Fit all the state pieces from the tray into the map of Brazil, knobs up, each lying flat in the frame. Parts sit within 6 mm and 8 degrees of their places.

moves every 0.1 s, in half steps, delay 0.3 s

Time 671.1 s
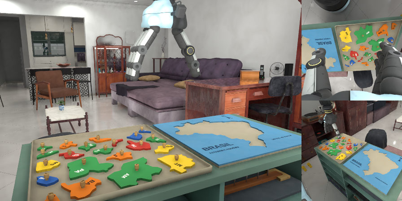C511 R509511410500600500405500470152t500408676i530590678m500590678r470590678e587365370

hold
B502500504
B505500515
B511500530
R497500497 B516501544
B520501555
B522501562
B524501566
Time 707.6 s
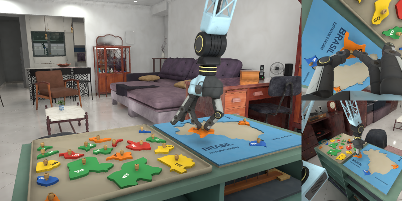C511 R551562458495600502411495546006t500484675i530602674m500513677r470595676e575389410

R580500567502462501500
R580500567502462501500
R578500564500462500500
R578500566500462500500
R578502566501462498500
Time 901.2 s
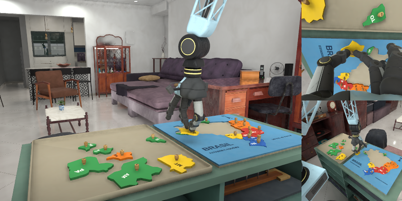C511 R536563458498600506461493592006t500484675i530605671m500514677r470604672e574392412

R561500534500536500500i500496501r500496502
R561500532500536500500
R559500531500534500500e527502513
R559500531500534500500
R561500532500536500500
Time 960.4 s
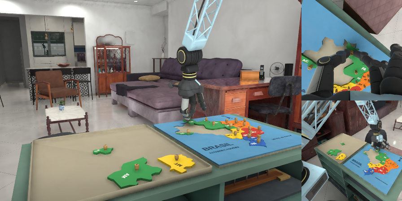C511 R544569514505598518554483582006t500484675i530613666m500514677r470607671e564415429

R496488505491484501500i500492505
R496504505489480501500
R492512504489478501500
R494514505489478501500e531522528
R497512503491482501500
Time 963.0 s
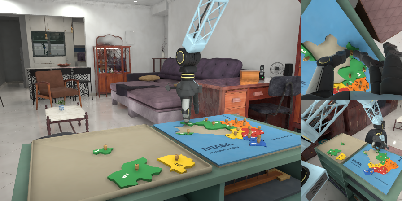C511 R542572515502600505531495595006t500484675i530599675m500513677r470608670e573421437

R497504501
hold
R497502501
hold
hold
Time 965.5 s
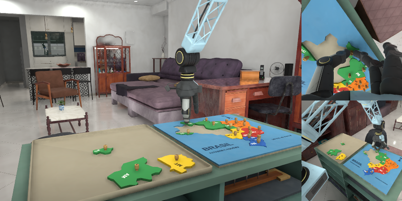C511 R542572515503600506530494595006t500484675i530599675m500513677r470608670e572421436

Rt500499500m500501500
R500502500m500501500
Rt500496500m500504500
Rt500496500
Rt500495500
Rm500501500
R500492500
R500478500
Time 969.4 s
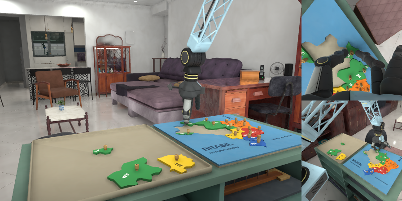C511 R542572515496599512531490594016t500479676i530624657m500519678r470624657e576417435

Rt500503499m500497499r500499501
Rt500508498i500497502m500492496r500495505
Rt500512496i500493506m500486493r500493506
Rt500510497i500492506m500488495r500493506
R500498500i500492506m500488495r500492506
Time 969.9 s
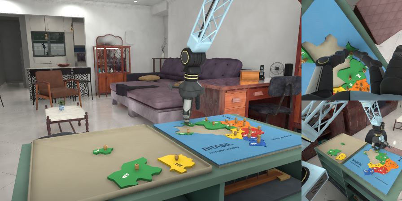C511 R543572515496599512531490594009t500482675i530624657m500514678r470624657e576417435

R500492500t500509497i500492506r500492506
R500484500498500499500i500492505m500487495r500492506
R500484500492500493500t500509496i500492505m500486494r500492505
R501490503487500488500t500507498i500492505m500493498r500493505
R499498504490500491500t500507498i500492505m500492497r500496503
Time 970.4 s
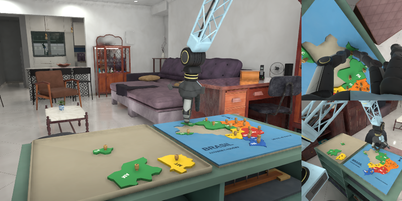C511 R542571515496599512531490594002t500485675i530613666m500511676r470613667e576416435

Rt500497502i500518487m500506503r500518486e499508504
Ri500518488m500505503r500518486
R500498500i500518486
R498498499t500496501i500507494m500504501
R498492499t500493500m500506500
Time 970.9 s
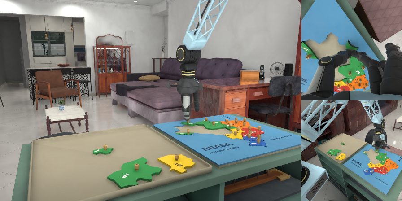C511 R543569515501600506531494595000t500488675i530613666m500510676r470614666e574419435

R501488498t500491500m500509500
R502488494498500499500m500507500
R504492493
R504496495
hold
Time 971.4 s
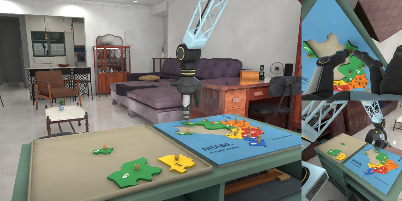C511 R543568515501600506531494595015t500480676i530625657m500518678r470624657e574417435

hold
hold
hold
R503504505493500508500
R505508510486500517500
R510516509490500513500
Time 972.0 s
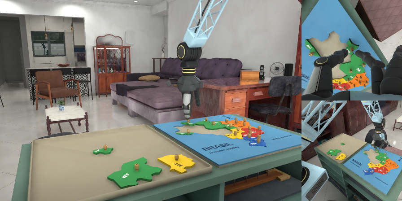C511 R543567514502600505531495595021t500477676i530625657m500521678r470624657e574417434

R503520503496500507500
R495520496
R498520499
R500512500
hold
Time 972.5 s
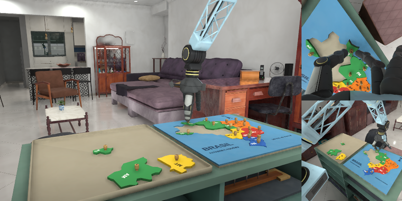C511 R543570515493600498531504595021t500477676i530625657m500521678r470624657e582421439

hold
hold
Rt500501500m500499500
Rt500505500m500495500
hold
Rm500495500
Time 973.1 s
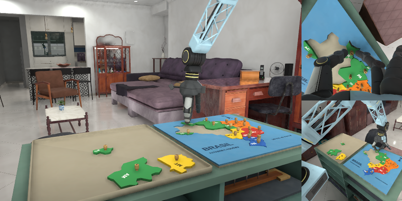C511 R543573515493600498531504595021t500477676i530625657m500521678r470624657e582423440

Rt500505500m500495500
Rt500501500m500499500
Rt500504498i500498501m500493497r500499501
Rt500508496i500495505m500487494r500495504
Rt500511496i500493506m500483493r500491508
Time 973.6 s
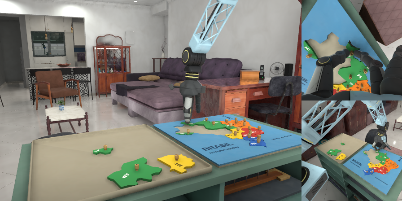C511 R543573515493600498531504595010t500482676i530625657m500515678r470624657e582422440

R499500502i500492506
R497500503i500492506m500485494r500492506
R497500503i500492506r500492506
R497500503i500492505r500492506
R497500501504500495500t500508497i500492505m500488495r500492505
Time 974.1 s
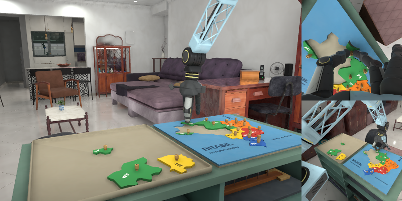C511 R543573515493600498531504595006t500484675i530616664m500513677r470616664e582423440

R496502499507500490500t500504498i500492505m500493497r500496502
R495502496510502488500i500492505m500494498r500499500
R497502497510502488500t500503499i500492504r500497501
Rt500504499i500496502m500494498r500495503
Rt500505498i500497501m500492497r500494503
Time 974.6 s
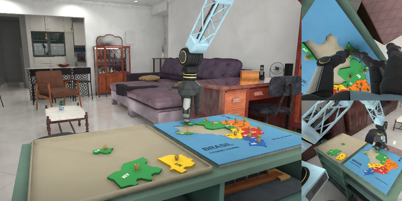C511 R542573515498600502531499595007t500483675i530605671m500514677r470606671e578422439

Ri500496501r500494503
Rt500506498
Rt500504499i500498501m500494498
Rt500501499i500502500m500498499r500501500
Rt500499500i500503499m500501500r500502499
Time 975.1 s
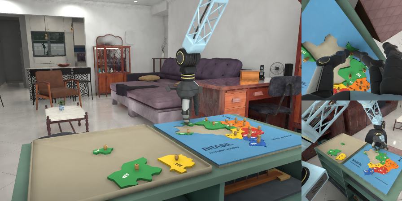C511 R542573515502600505532495595007t500483675i530596675m500514677r470599674e572421437

Rr500502499
Rt500499500m500501500
Rt500498500
Rt500496500m500503500
Rt500495500
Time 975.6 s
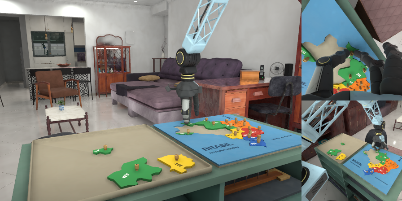C511 R542573515502600505532495595010t500482675i530598675m500516678r470600674e572421437

hold
hold
R500498500t500499500i500513493m500502500r500512493
R500484500i500517490m500502500r500516490
R499470497i500516490m500502500r500516489
R497462491502502501500i500515489r500513490
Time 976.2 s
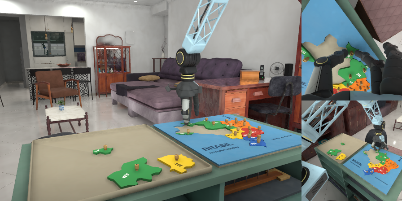C511 R542573515502600505532495595018t500477675i530598675m500518678r470600674e572421437

R491464481500504500500i500511491r500510492
R480472458500506500500
R468484434500506500500i500504497
R460492414500506500500e473460460
R458496407498508499500r500501499e469464459
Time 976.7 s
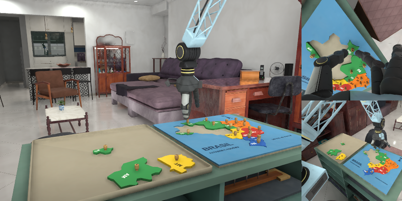C511 R541565512502600505534494594020t500477675i530622659m500521678r470622659e572414431

R456500407498508499500e464468455
R454500404500506500500e460470452
R456500405500506500500e460472452
R456500405498508499500e460474452
R454500406498508499500e460478452
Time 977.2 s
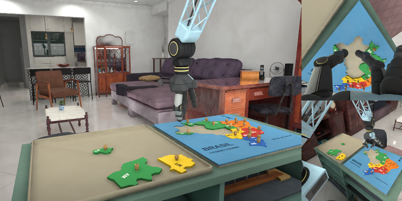C511 R530564489502600506540494591020t500477675i530625657m500521678r470624657e562404419

R454500404498508499500e461478450
R456500405498508499500e462480448
R456500405500506500500e460482448
R456500405500506500500e460484446
R456498407500508500500e461486444
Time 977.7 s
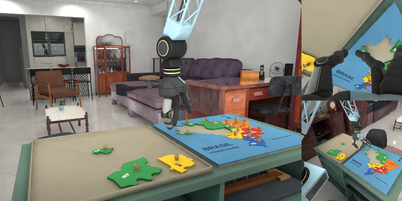C511 R519564466502600505546494589020t500477675i530625657m500521678r470625657e554399408

R456500405498508499500e463488444
R454500404498506499500e463490444
R456500405498506499500e463490443
R456500407500508500500e466492441
R456504407500508500500
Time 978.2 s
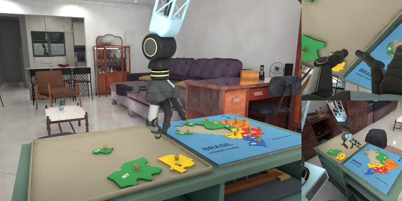C511 R507564440503600505552494585020t500477675i530625657m500521678r470625657e543394393

R456508407500506500500
R462512415498506499500
R466514427498506499500
R476514449500506500500
R485512468500504500500
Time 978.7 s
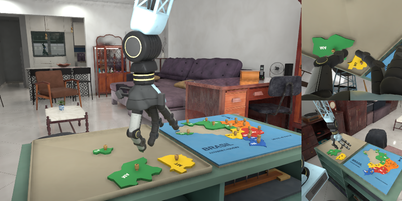C511 R495565415503600505558494582020t500477675i530625657m500521678r470625657e533392377

R492506485
hold
hold
hold
R500510500
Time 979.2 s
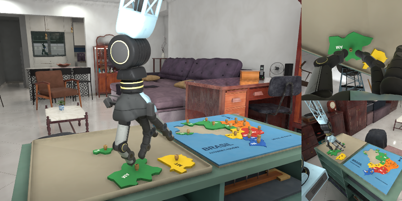C511 R489568402504600505561494579020t500477675i530625657m500521678r470625657e527394368

R501522498
R501526498
R500522500
R500512500
hold
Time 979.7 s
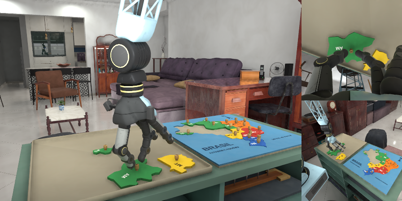C511 R489571402504600505561494579020t500477675i530625657m500521678r470625657e526396369

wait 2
Rt500502500m500497500
Rt500504500m500495500
hold
Rt500504501m500495500
Rt500504501m500496500
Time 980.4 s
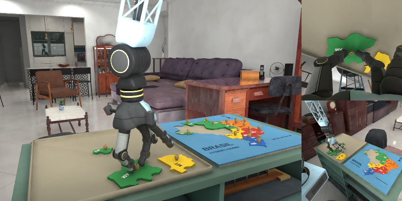C511 R489573402504600505561494579020t500477675i530625657m500520678r470625657e524398370

Rt500504500
Rt500502499m500497499
Rt500505498i500496503m500490496r500495504
Rt500509496i500493506m500484493r500493506
Rt500510495i500493506m500483492r500493506
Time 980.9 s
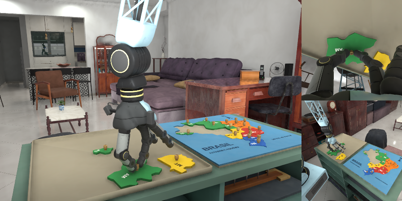C511 R489573402504600505561494579009t500482676i530625657m500515678r470625657e524398370

R500490500t500511496i500492506m500483493r500492506
R500476500t500511496i500492506r500492506
R501462503499496502500i500492506r500492506
R504456508500490500500i500492505r500492505
R511460518500480500500i500492505r500492505
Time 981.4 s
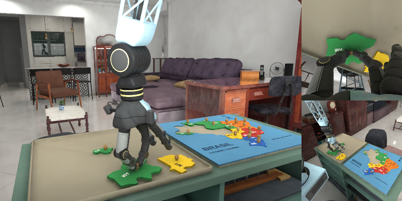C511 R489571402504600505561494579006t500483675i530614665m500513678r470614665e525396369

R516472528500470500500i500493504r500492505
R525486541498464499500i500493504r500492504
R527494548498462499500
R528498551500462500500i500495502r500496502
R528500551500462500500i500496502r500495502
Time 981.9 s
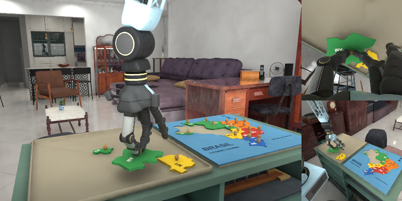C511 R493562408502600505543495590006t500483675i530603673m500513678r470602673e534390373

R530500551500464500500
R528500551500464500500i500496502
R528498551500464500500e539502550
R528500551500462500500e541502550
R530500551500462500500e541504549
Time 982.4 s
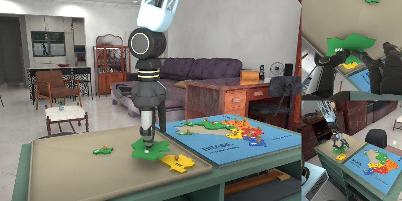C511 R499562420501600505512495599006t500483675i530598675m500513678r470595676e541390384

R528500551500464500500e542504547
R528498553502464501500e544506547
R528498553502462501500e545506545
R528498551500462500500e546508546
R529500549500464500500e547510544
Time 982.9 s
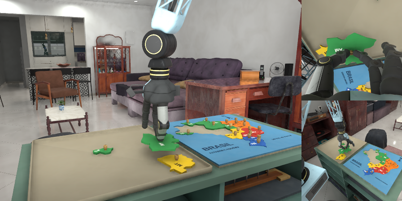C511 R508562436499600506474494596006t500483675i530595677m500513678r470595676e554391399

R528500551499464502500e549510545
R530500551499462502500e550512543
R530500551500462500500e551514543
R528500551500464500500
R528498553500464500500
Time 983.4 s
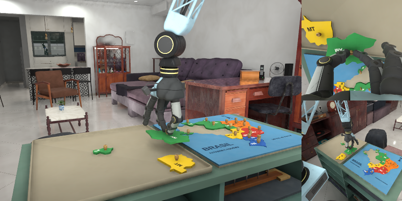C511 R515562449496600505442494581006t500483675i530595677m500513678r470595676e567394411

R528500551500464500500
R528500551500462500500
R528500551500462500500
R528500553500464500500
R528498551500464500500
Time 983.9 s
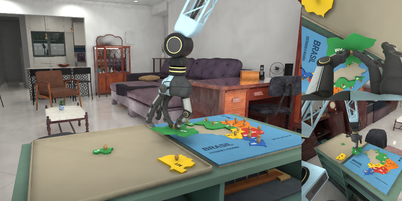C511 R522562462495600503420494559006t500483675i530595677m500513678r470595676e578397420

R528500551500462500500
R528500551502462501500
R528500551500464500500
R526498550500464500500
R528502551500462500500
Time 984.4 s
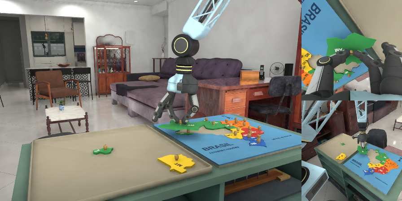C511 R530562475495600501404495527006t500483675i530595677m500513678r470595676e592404429

R528506551500462500500e551538531
R527510548500464500500
R524512543500466500500
R516512534502468501500
R512512523502474501500
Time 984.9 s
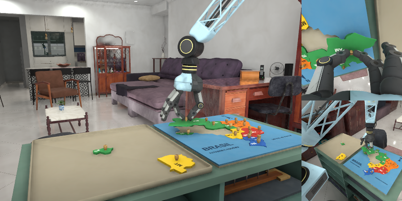C511 R538563490495600499401494489006t500483675i530595677m500513678r470595676e607414439

R507508513500484500500
R501504503500494500500
hold
hold
R500498500500500500500
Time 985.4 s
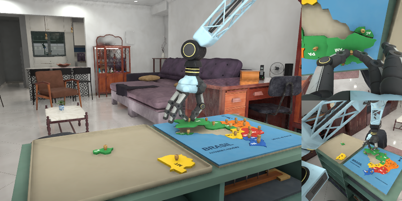C511 R541566496495600498405494469006t500483675i530595677m500513678r470595676e612420442

hold
hold
R500516500
R500530500497500501500
R500532500
R500522500
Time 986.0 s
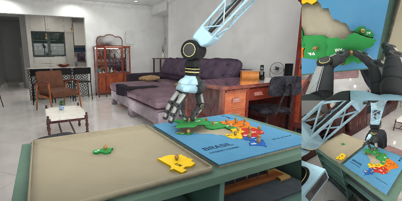C511 R541566496494600498405494469006t500483675i530595677m500513678r470595676e612420442

R500514500
R499510502
hold
hold
R500500500
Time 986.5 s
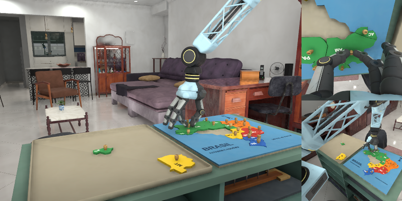C511 R541573496494600497405493470006t500483675i530595677m500513678r470595676e611425445

hold
Rt500508497m500487495
Rt500503499m500496498
Rt500499500m500501500
hold
Rt500499500
Rt500499500m500501500
Rt500497500m500503500
Rt500494500i500510495m500507500r500510495
Rt500493500i500517491m500505500r500519489
Rt500493500i500522486r500520488
R500498500t500494500i500519487r500519487
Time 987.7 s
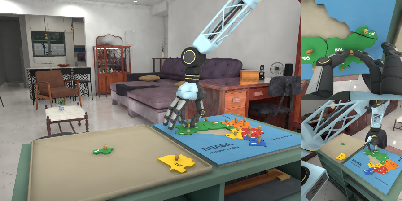C511 R541573496494600497405493469011t500481676i530595677m500516678r470595676e611425445

R500486500r500513491
R498470499t500500501i500508493r500508493
R495462496500508500500t500503500r500504497
R488464490500518500500t500504500i500503497r500502498
R475474480500528500500
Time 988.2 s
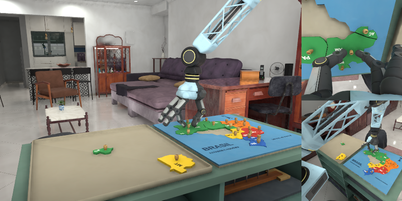C511 R541571496494600497405493469024t500473676i530621660m500521678r470622659e611423444

R461484471500534500500e464474482
R451492464500536500500r500503497e453478483
R445498460500536500500e443478482
R442498459500536500500e439478481
R442500457501536498500e437480480
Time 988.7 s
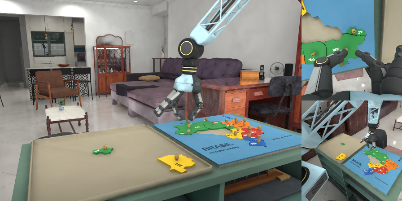C511 R535564492493600498401493488021t500476676i530624657m500521678r470621660e606417440

R444500459501536498500e436480478
R444500459500536500500r500504496
R444500459500536500500
R444498457500536500500
R442498457500536500500
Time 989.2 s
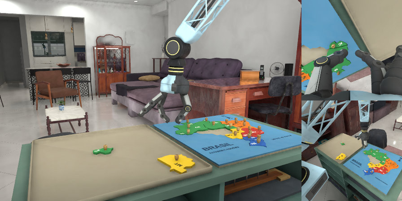C511 R519564480494600501404494526021t500476676i530624657m500521678r470622659e586410433

R444500459500536500500
R444500459500536500500
R444500459500536500500
R444498457500536500500
R444500457500536500500
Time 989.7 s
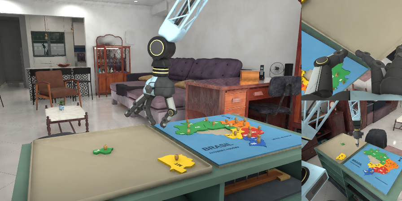C511 R505564470495600503416494554021t500477676i530624657m500521678r470622659e572407427

R444500459500536500500e444498466
R442500459500536500500e446500466
R444498459500534500500e445502462
R444500457501534498500e445502460
R444500457500536500500
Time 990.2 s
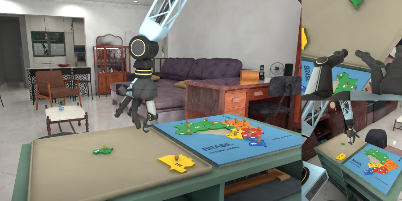C511 R490564459496600504439494579021t500477676i530624657m500521678r470622659e556406418

R444500459500536500500
R444504459500536500500
R444508459500536500500
R449512463500536500500
R458512468500532500500
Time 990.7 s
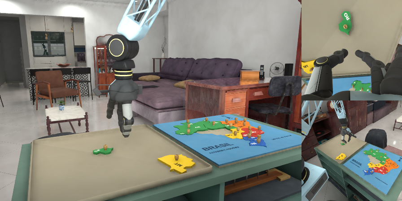C511 R475564448498600505469495595021t500477676i530624657m500521678r470622659e542407407

R467512477500526500500
R481510486500520500500
R492506493502512501500
hold
hold
